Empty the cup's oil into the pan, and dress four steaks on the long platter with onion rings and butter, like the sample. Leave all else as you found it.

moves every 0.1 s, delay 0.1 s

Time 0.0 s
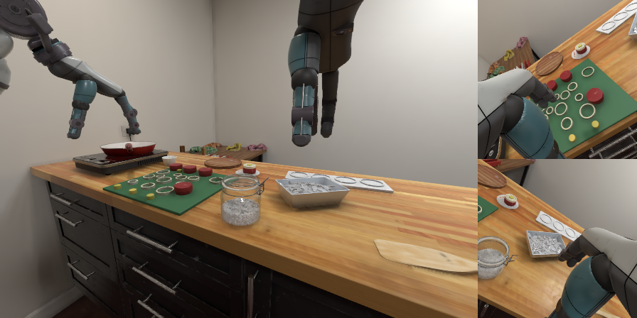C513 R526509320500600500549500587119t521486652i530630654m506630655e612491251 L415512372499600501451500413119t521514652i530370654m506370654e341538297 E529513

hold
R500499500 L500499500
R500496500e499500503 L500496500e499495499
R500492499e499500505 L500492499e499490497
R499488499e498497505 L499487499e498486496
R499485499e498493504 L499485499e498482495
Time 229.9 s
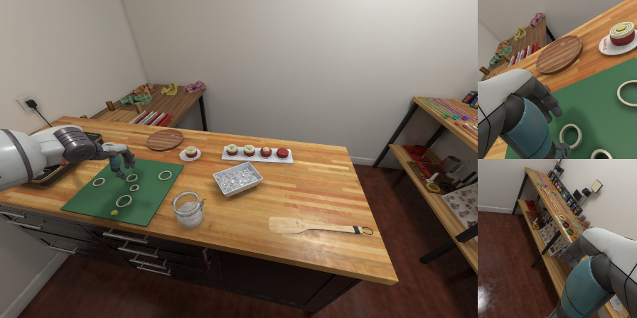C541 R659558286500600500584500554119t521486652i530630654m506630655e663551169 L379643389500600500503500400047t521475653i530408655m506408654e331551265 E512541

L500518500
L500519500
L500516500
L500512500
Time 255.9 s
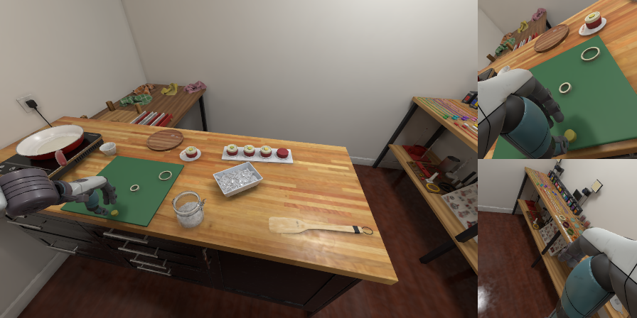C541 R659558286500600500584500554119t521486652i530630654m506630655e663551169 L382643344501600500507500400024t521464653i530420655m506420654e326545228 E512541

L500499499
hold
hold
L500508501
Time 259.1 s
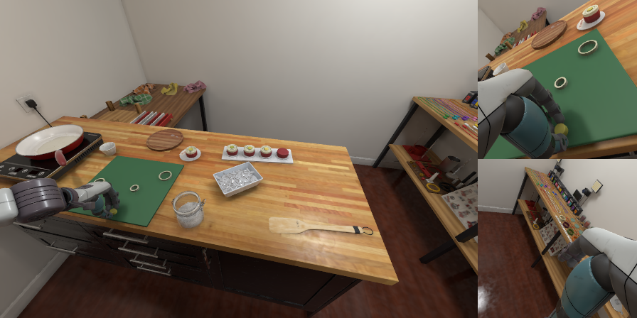C541 R659558286500600500584500554119t521486652i530630654m506630655e663551169 L383648344500600501507501400012t521461653i530424654m506433654e326545230 E512541

L534465517499502500500e500504521
L546479524500503500500e502507541
L554493528500504500500
L554496530500504500500
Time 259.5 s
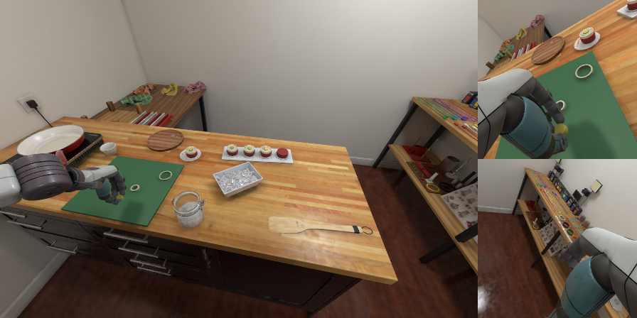C541 R659558286500600500584500554119t521486652i530630654m506630655e663551170 L395634350500600501505501400012t521461653i530424654m506433654e326546238 E512541

L554497528500503500500
L554497527500503500500
L555496526500504500500
L555496527500504500500
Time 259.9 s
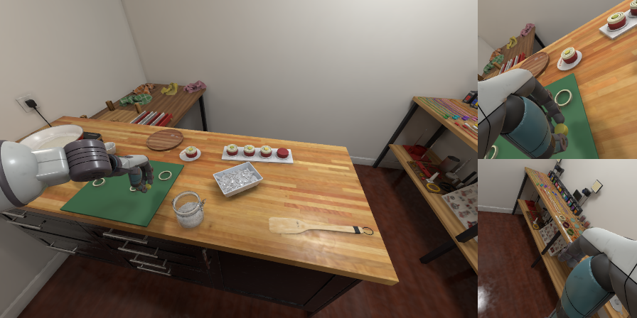C541 R659558286500600499584500554119t521486652i530630654m506630655e663551169 L416632361500600501500501400012t521461653i530424654m506433654e330550262 E512541

L555497527500503500500e525505559
L554498528500503500500e529503558
L554497528501504500500e531503555
L554497527501504499500e533504551
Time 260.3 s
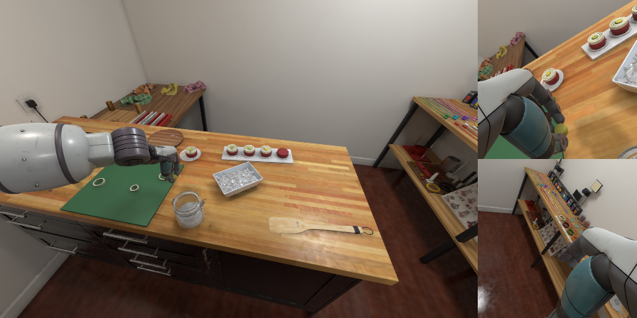C541 R659558286500600499584500554119t521486652i530630654m506630655e663551169 L438631372500600500495500400012t521461653i530424654m506433654e341552286 E512541

L554499526500504500500e536504550
L554497527500503500500e539503548
L554499527500503500500e541504546
L554500527501503500500e542504542
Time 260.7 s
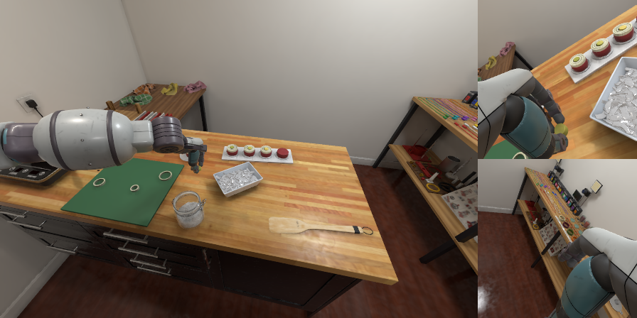C541 R659558286500600500584500554119t521486652i530630654m506630655e663551169 L460630384500600500490500401012t521461653i530424654m506433654e355554307 E512541

L554500527501504500500e543504539
L554500527501504499500e545503537
L554503526500503499500
L554502527500503500500
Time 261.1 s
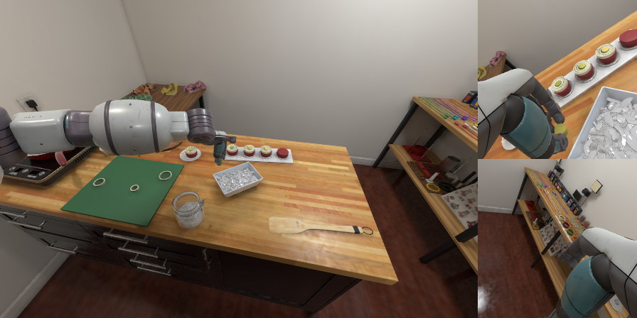C541 R659558286500600499584500554119t521486652i530630654m506630655e663551169 L482631395500600500485500401012t521461653i530424654m506433654e373555324 E512541

L554501528501504500500
L553503527501504500500e550503526
L553504526501503499500e551502523
L554502527501503499500e552502521
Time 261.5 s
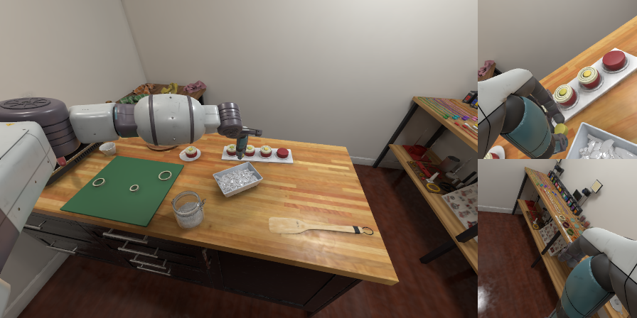C541 R659558286500600499584500554119t521486652i530630654m506630655e663551169 L504632405499600499480499402012t521461653i530424654m506433654e393557336 E512541

L554504527501504500500e553505519
L553505526501504500500e554506516
L553503527501503500500e555506513
L553502527501503499500e557505510
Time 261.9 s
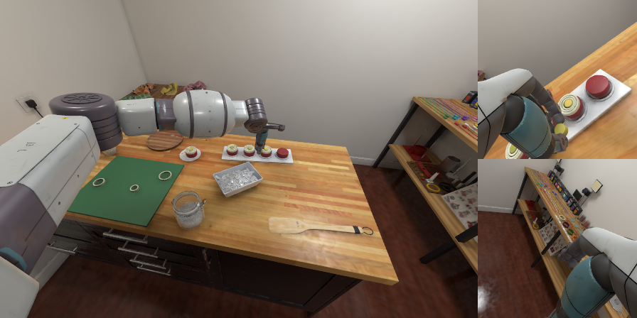C541 R659558286500600499584500554119t521486652i530630654m506630655e663551169 L526633416499600499475499403012t521461653i530424654m506433654e415558344 E512541

L553505526500504499500e559507508
L551505526501504499500e558506505
L539510520
L525517513501501500500
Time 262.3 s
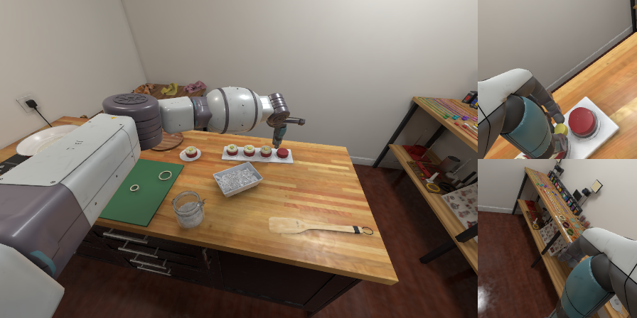C541 R659558286500600499584500554119t521486652i530630654m506630655e663551169 L550634428500600499470499405012t521461653i530424654m506433654e444561348 E512541

L510518507
L502514504
L498508501
hold
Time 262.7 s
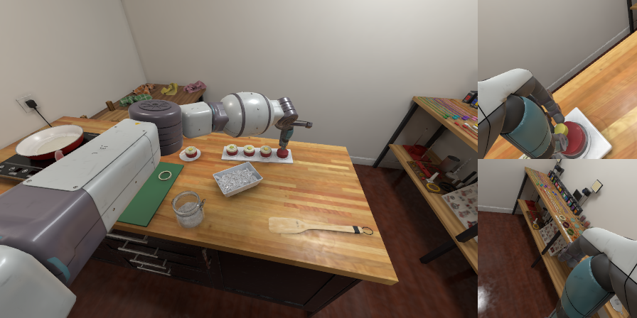C541 R659558286500600500584500554119t521486652i530630654m506630655e663551169 L554640431500600499470499405012t521461653i530424654m506433654e449564347 E512541

hold
L500501500501500500500
L500501500
hold
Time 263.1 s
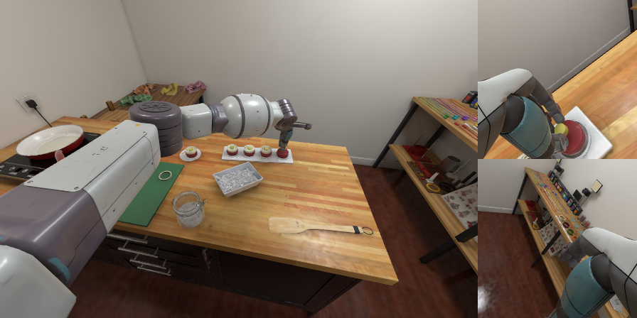C541 R659558286500600500584500554119t521486652i530630654m506630655e663551169 L554641431500600500470500405012t521461653i530424654m506433654e449565347 E512541

Lt500498500
hold
L500501500
L500505498
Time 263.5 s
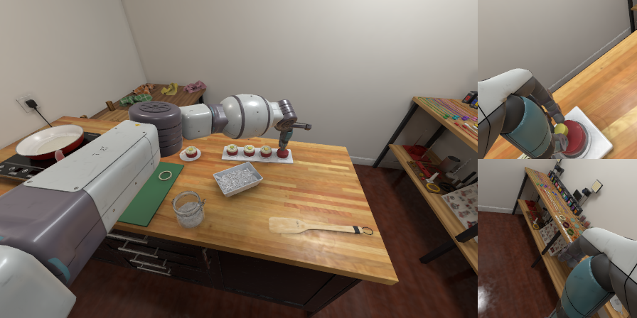C541 R659558286500600500584500554119t521486652i530630654m506630655e663551169 L554641431500600500470500405013t521461653i530424654m506433654e449565347 E512541

L501510497
L501511498
L500508499
L500504500
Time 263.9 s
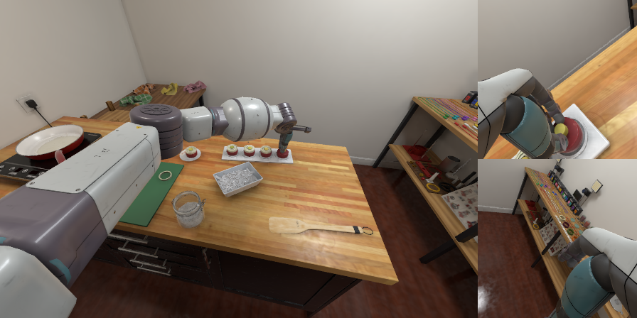C541 R659558286500600500584500554119t521486652i530630654m506630655e663551169 L555644430500600500470500405013t521461653i530424654m506433654e449567347 E512541

hold
L500501500
hold
hold
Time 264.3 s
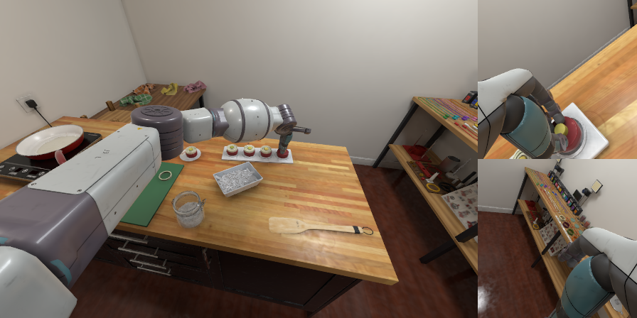C541 R659558286500600500584500554119t521486652i530630654m506630655e663551169 L555645430500600500470500405013t521461653i530424654m506433654e449567347 E512541

hold
Li500502500
Lt500499500i500501500
Lt500501500i500499500
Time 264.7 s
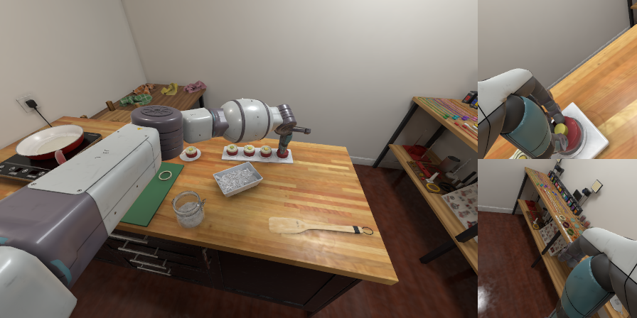C541 R659558286500600500584500554119t521486652i530630654m506630655e663551169 L555645430500600500470500405013t521461653i530424654m506433654e449567347 E512541

Lm500499500
Lt500501500i500499500m500498500
Lt500502500i500499500
Lt500504500i500496500m500496500
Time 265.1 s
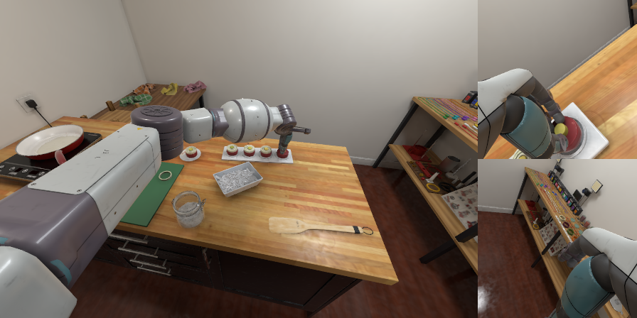C541 R659558286500600500584500554119t521486652i530630654m506630655e663551169 L554645430500600500470500405014t521462653i530423654m506432654e449567347 E512541

Lt500508500i500492500m500491501
L500500500t501512500i500487500m500485501
Lt501508500i500487500m500487501
Lt500502500i500490500
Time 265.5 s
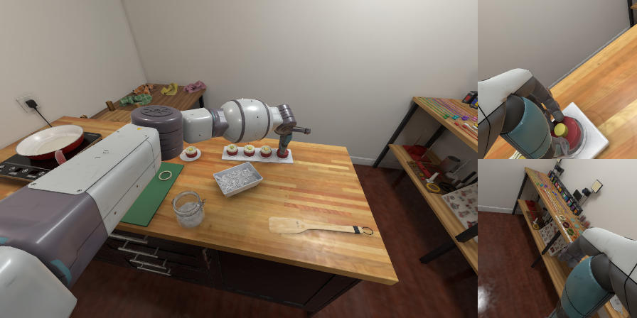C541 R659558286500600500584500554119t521486652i530630654m506630655e663551169 L555645430500600500470500405030t521469653i530415654m506423654e449567347 E512541

Lt500498500i500499500m500497500
Lt500497500i500505500m500498500
Li500507500m500499500
hold
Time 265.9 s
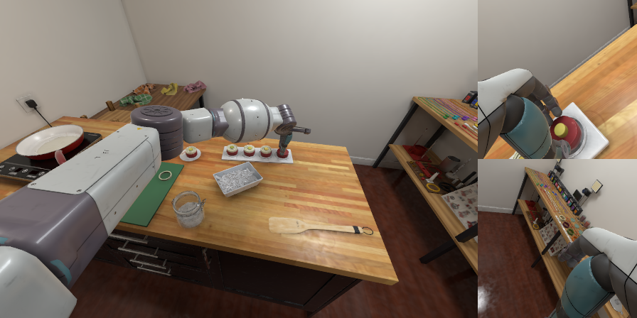C541 R659558286500600500584500554119t521486652i530630654m506630655e663551169 L554645430500600500470500405038t522471653i530410654m506414655e449567347 E512541

hold
L500498500
L499488500
L496478499e492486502
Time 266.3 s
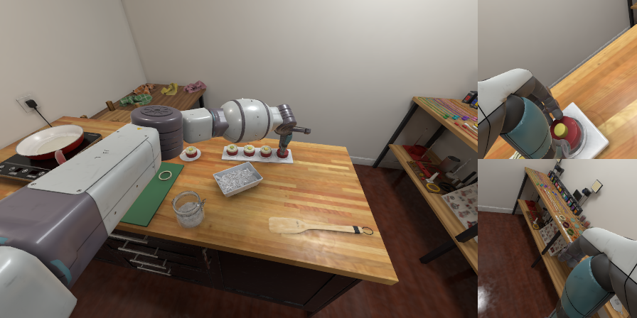C541 R659558286500600500584500554119t521486652i530630654m506630655e663551169 L554645430500600500470500405036t522470653i530414654m506414655e449567347 E512541

L482473494500499500500e476482503
L466477488e459484501
L451487484499497500500e446490498
L446494483499497500500e443493495
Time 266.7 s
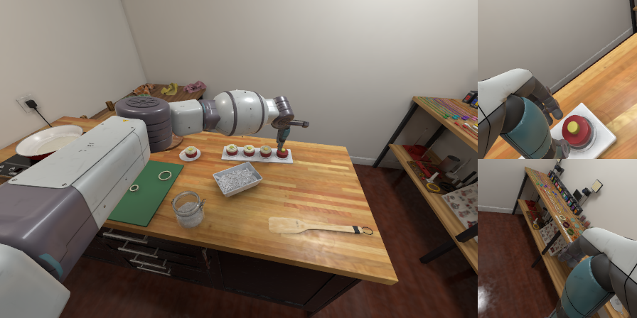C541 R659558286500600500584500554119t521486652i530630654m506630655e662551169 L548636428500600501471500404036t522470653i530414654m506414655e439562348 E512541

L443500482499497500500e443496492
L444502482499497500500e443497489
L444500482499496500500e445496486
L444501481499496500500e447497483
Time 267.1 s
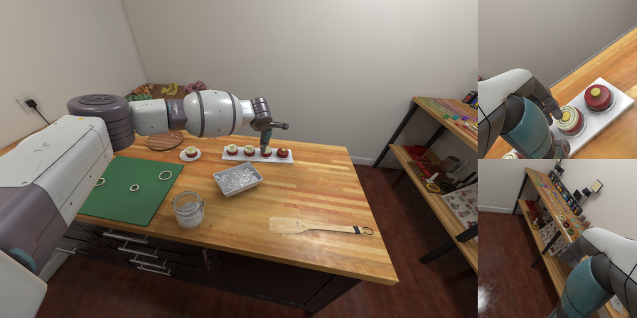C541 R659558286500600500584500554119t521486652i530630654m506630655e663551169 L526634421500600501475501403036t522470653i530414654m506414655e417559344 E512541

L443500481499497500500e448497481
L443500481499497501500e449497479
L443502481499497501500e450497477
L444501481499497500500e452496475
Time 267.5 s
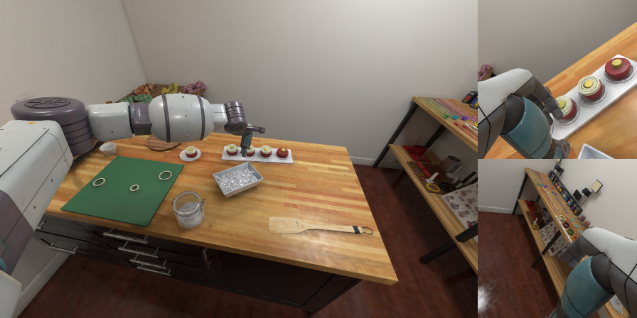C541 R659558286500600500584500554119t521486652i530630654m506630655e663551169 L503634413500600501479501402036t522470653i530414654m506414655e395558337 E512541

L444500481499497500500e453496472
L444501481499497500500e455497470
L444500481499496500500e456496468
L444500482499496501500e458495467
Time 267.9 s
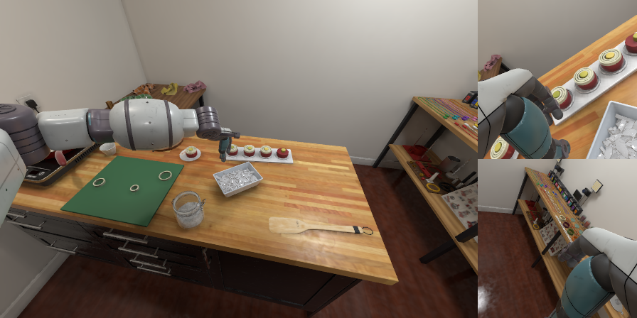C541 R659558286500600500584500554119t521486652i530630654m506630655e663551169 L478635404500600500484500401036t522470653i530414654m506414655e371557322 E512541

L444500482500497501500e459496465
L444499482500497500500e461495462
L444500481499497500500e462495460
L444499481499497500500e465494459
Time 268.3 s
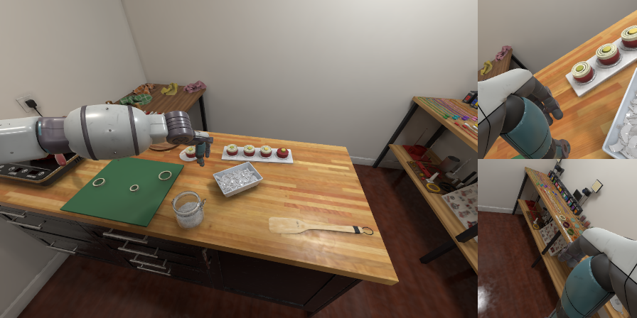C541 R659558286500600499584500554119t521486652i530630654m506630655e663551169 L458635397500600501488501401036t522470653i530414654m506414655e359555311 E512541

L445502481499497500500e467496458
L444500482500496500500e469495456
L444500482500496500500
L444501481499497501500
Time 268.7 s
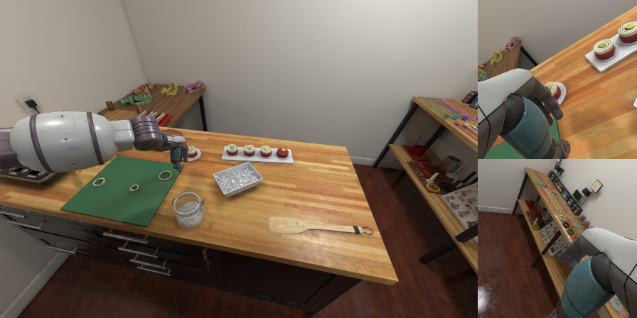C541 R659558286500600500584500554119t521486652i530630654m506630655e663551169 L436634390500600500493500400036t522470653i530414654m506414655e345553293 E512541

L445500481499497500500
L444500481500497500500
L444500481500497500500
L445501481500497500500
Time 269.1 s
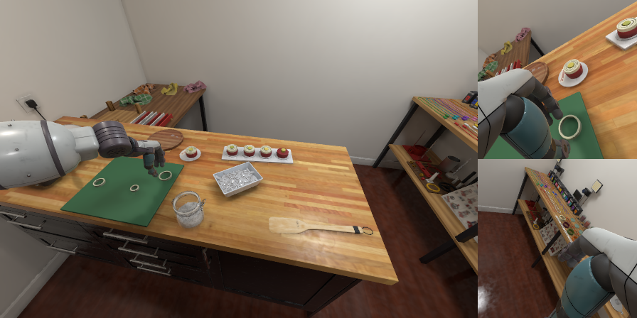C541 R659558286500600500584500554119t521486652i530630654m506630655e663551169 L413634382500600500497500400036t522470653i530414654m506414655e335551274 E512541

L448505483500497500500
L454513485499497500500
L470520490
L486522496500499501500
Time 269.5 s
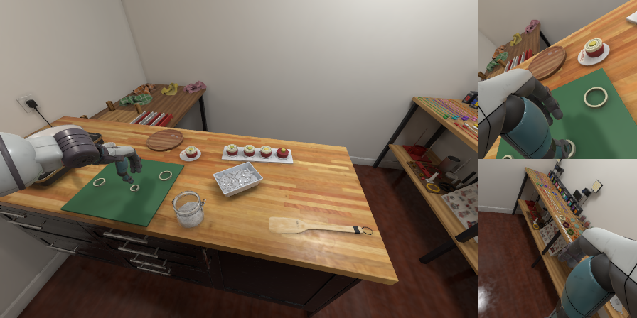C541 R659558286500600500584500554119t521486652i530630654m506630655e663551169 L392637375500600500501500400036t522470653i530414654m506414655e329549258 E512541

L497515499
hold
L501500500
hold
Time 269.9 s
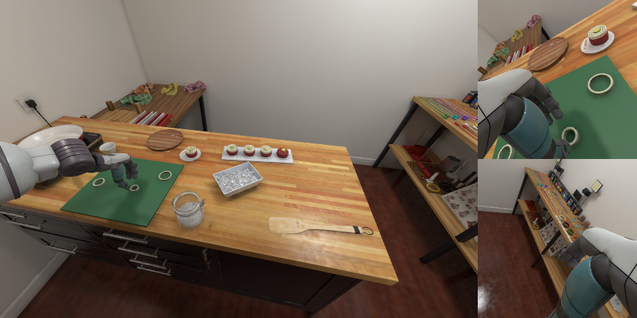C541 R659558286500600500584500554119t521486652i530630654m506630655e663551169 L388643374500600500502500400036t522470653i530414654m506414655e329549256 E512541

hold
hold
L500508501
L499516502
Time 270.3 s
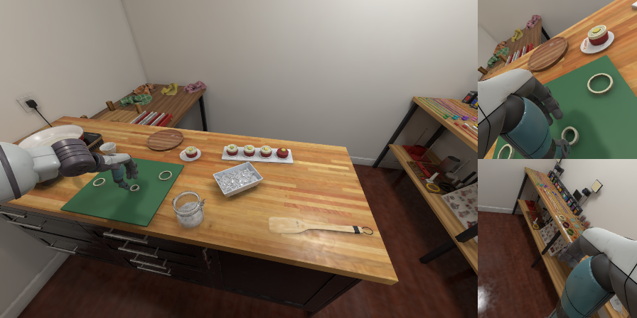C541 R659558286500600500584500554119t521486652i530630654m506630655e663551169 L389643374500600500502500400036t522470653i530414654m506414655e329549257 E512541

L499520502
L499518501
L500514500
L500510500
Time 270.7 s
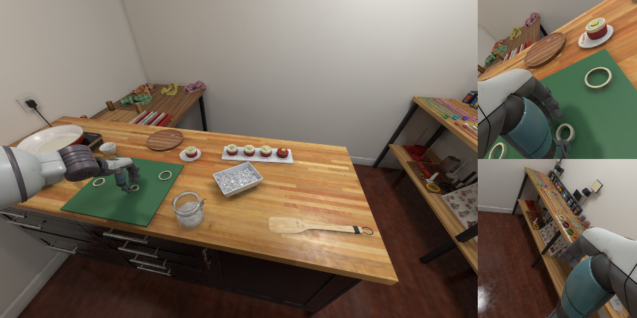C541 R659558286500600500584500554119t521486652i530630654m506630655e663551169 L388649374500600500502500400036t522470653i530414654m506414655e330550259 E512541

L500505500
hold
hold
L500501500499500500500t500498500i500503500m500504500
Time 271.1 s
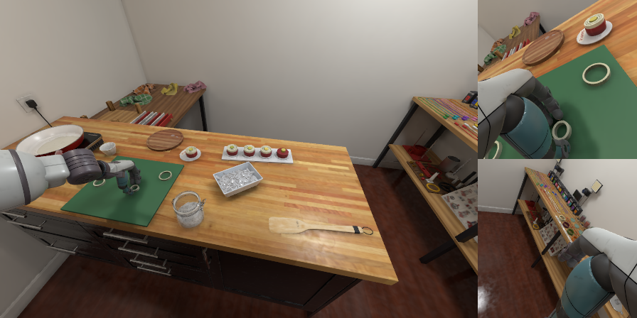C541 R659558286500600500584500554119t521486652i530630654m506630655e663551169 L388652374500600500502500400036t522470653i530414654m506414655e330551261 E512541

Lt500496500i500504500m500505500
Lm500505500
L499501500t500496500i500504500m500505500
Lt500501500i499500500m500505500
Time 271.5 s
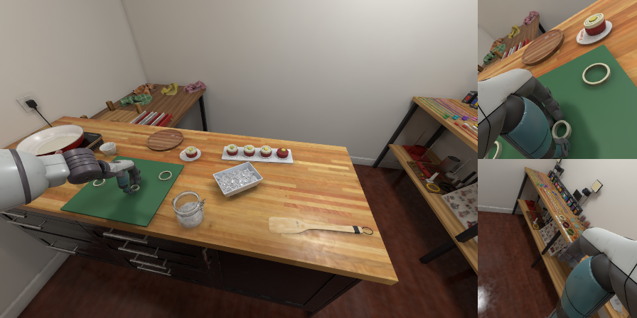C541 R659558286500600500584500554119t521486652i530630654m506630655e663551169 L388652374500600499502499400030t522467653i530416655m506419655e330551261 E512541

Lm500505500
Li500499500m500505500
Lm500506500
Lt500496500i500501500m500500499
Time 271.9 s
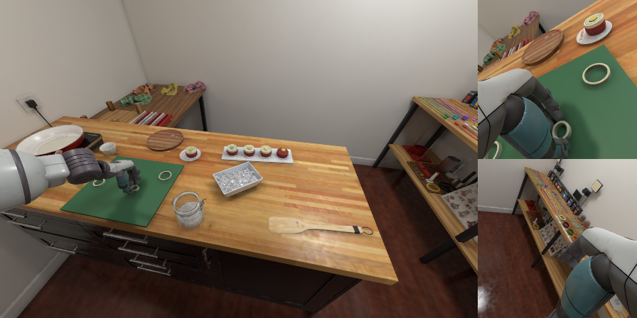C541 R659558286500600500584500554119t521486652i530630654m506630655e663551169 L388652374500600499502499400028t521468653i529416654m506424655e330551261 E512541

L500501500t500494499i500503499
Lt500493499m500499500
L500495500t500495499m500502500
L500484500m500503499
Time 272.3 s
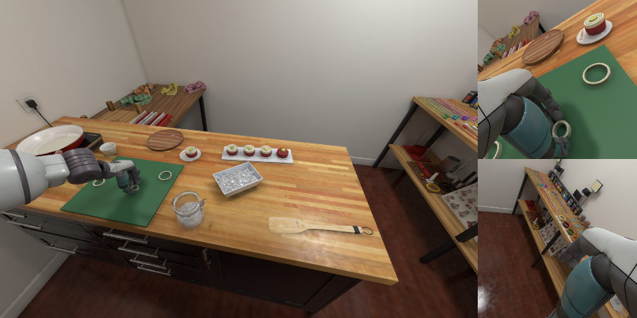C541 R659558286500600500584500554119t521486652i530630654m506630655e663551169 L388652374500600499502499400026t522466653i530417654m506424655e330551261 E512541

L505470502
L513459504
L526460509499501499500
L540471515498503499500
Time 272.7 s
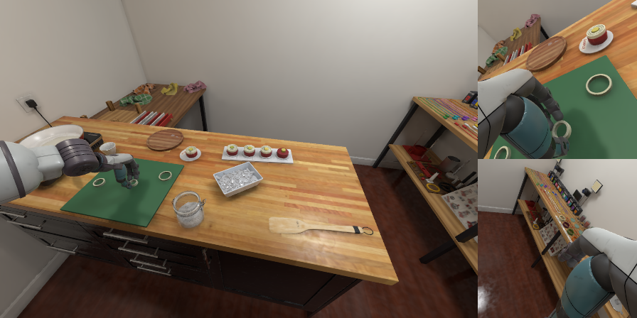C541 R659558286500600500584500554119t521486652i530630654m506630655e663551169 L391642375500600500502500400025t522466653i530417654m506425654e330549259 E512541

L552485519497503499500e512503540
L556493521498503499500
L557495522498503499500
L557497520498504499500
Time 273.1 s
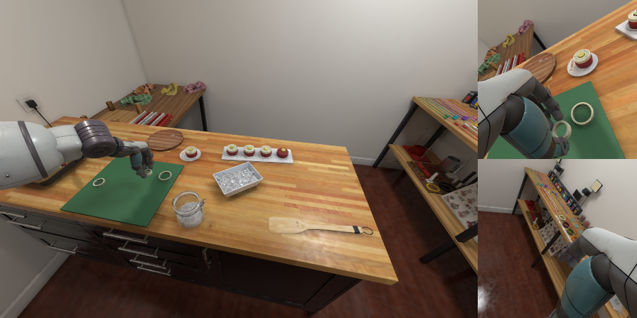C541 R659558286500600499584500554119t521486652i530630654m506630655e663551169 L409633382501600497499497400025t522466653i530417654m506425654e334550272 E512541

L556497519498504499500
L556496519499503499500e526502546
L556497519499503499500e529500546
L556497520499503499500
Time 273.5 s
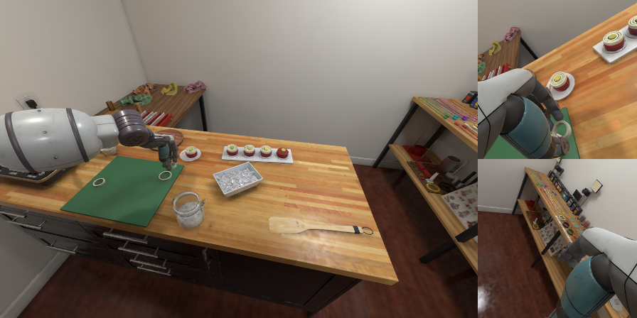C541 R659558286500600500584500554119t521486652i530630654m506630655e663551169 L432632390502600494494494400025t522466653i530417654m506425654e344552291 E512541

L555497520498503499500
L555498519498503499500
L556498519498504499500e537501540
L556498520499504499500e540500539
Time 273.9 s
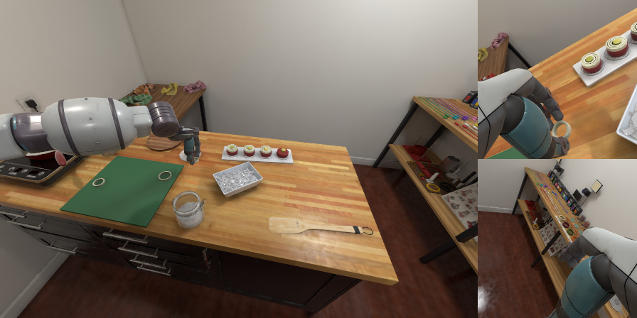C541 R659558286500600499584500554119t521486652i530630654m506630655e663551169 L454631397503600491489491401025t522466653i530417654m506425654e357553309 E512541

L556499520499503499500e541501536
L555501519499503499500e542503534
L556502519499503498500e544504532
L556502520499503498500e546504530
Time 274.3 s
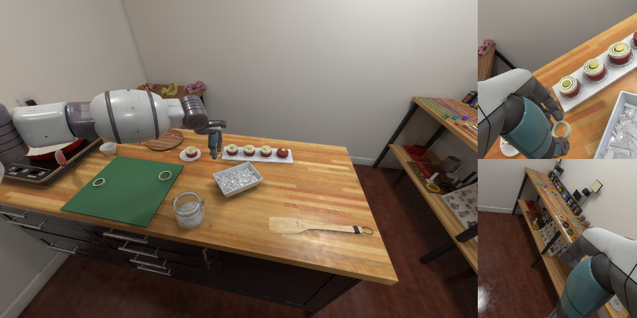C541 R659558286500600500584500554119t521486652i530630654m506630655e663551169 L477630405504599488485489402025t522466653i530417654m506425654e374554324 E512541

L555501520499503499500e548504528
L555502519499503499500e549505526
L556504519499503499500e550506523
L556503519499503498500e552505521
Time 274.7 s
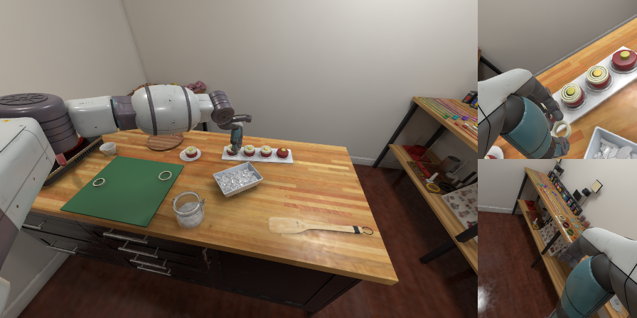C541 R659558286500600499584500554119t521486652i530630654m506630655e663551169 L502632414505599485480486403025t522466653i530417654m506425654e398556339 E512541

L555502520499503499500
L555504519499503499500
L555504519499503499500
L555504519499503499500e558506511
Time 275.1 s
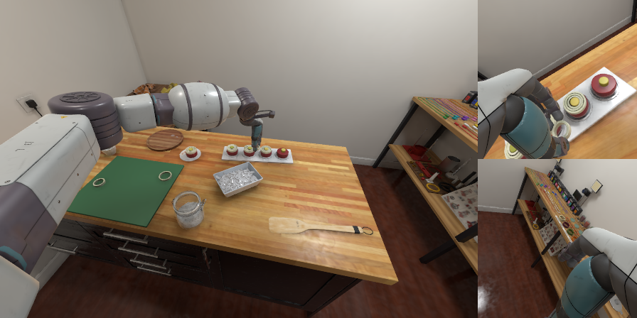C541 R659558286500600499584500554119t521486652i530630654m506630655e663551169 L522633421505598482476484404025t522466653i530417654m506425654e415558344 E512541

L555503519499503499500e561504508
L555503519499503499500e563505505
L547506517500503498500e557508501
L534513512500502499500e543511498
